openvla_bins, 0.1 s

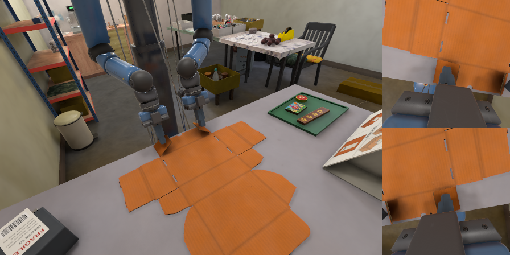R -110 47 681, 26 92 30, -88 36 -31, 0. L 44 -18 743, 26 92 30, -85 37 -38, 0. Base. Camera 495, -9 -79 -61

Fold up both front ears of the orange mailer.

127 122 118 130 127 128 0 130 120 119 130 129 127 0 128 128 128
